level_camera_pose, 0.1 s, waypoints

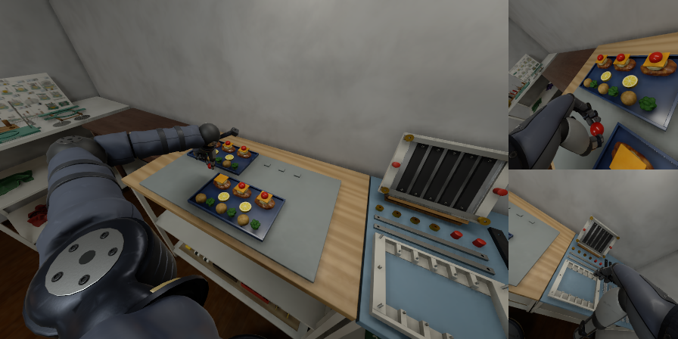R 301 192 30, 0 100 0, 65 0 76, 96, tips 15 -12 123, 21 106 124, 4 106 125, -13 107 122, -28 104 102. L -190 464 602, 0 100 1, 53 1 -85, 21, tips 15 -27 125, 25 -61 127, 6 -64 125, -10 -41 61, -21 -40 56. Base. Camera 562, 0 63 77, 100 0 0
R575548258500600500565500576096t500500500i500500500m500500500r500500500l500500500 L453616401500600501553501415021t500500500i500500500m500500500r500500500l500500500 B500500500

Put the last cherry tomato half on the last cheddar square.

L461615393501600500546499411007t501493499i499505499m500501500
